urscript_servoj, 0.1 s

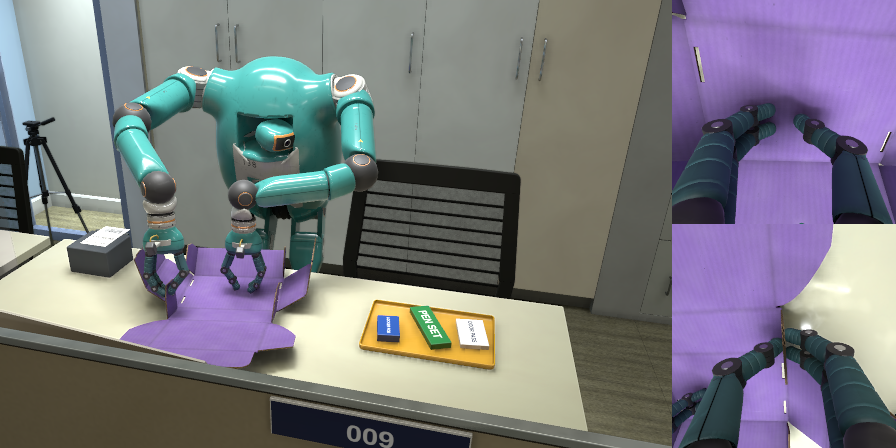R joints 98 33 -89 54 -87 64 -55, 652 -97 75, 17 7 -98, 12 -99 -4, 0, tips 0 -8 145, 12 7 146, -12 7 146. L joints 77 30 -65 83 -117 85 -17, 510 37 20, 8 -2 -100, 12 -99 3, 19, tips 0 19 146, 12 -17 147, -12 -16 146. Torso joints 451. Base. Camera 1747 441 762, -90 -13 -41, -15 99 2
servoj([1.7115, 0.5753, -1.5483, 0.9445, -1.5164, 1.1201, -0.9514]) # right
rq_move(255) # right
set_thumb([0.000, -0.008, 0.145]) # right
set_index([0.012, 0.007, 0.146]) # right
set_middle([-0.012, 0.007, 0.146]) # right
servoj([1.3490, 0.5249, -1.1309, 1.4444, -2.0401, 1.4850, -0.3005]) # left
rq_move(217) # left
set_thumb([0.000, 0.019, 0.146]) # left
set_index([0.012, -0.017, 0.147]) # left
set_middle([-0.012, -0.016, 0.146]) # left
set_torso([0.451])
set_base([0.000, 0.000, 0.0000])

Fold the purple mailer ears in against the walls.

servoj([1.7452, 0.6993, -1.6284, 1.2446, -1.6605, 0.9756, -0.7033]) # right
set_thumb([0.000, 0.012, 0.134]) # right
set_index([0.012, -0.007, 0.139]) # right
set_middle([-0.012, -0.008, 0.138]) # right
servoj([1.3324, 0.5212, -1.1424, 1.4359, -2.0593, 1.4586, -0.3000]) # left
rq_move(210) # left
set_thumb([0.000, 0.020, 0.146]) # left
set_index([0.012, -0.018, 0.147]) # left
set_middle([-0.012, -0.022, 0.150]) # left
set_base([0.000, 0.000, -0.0001])
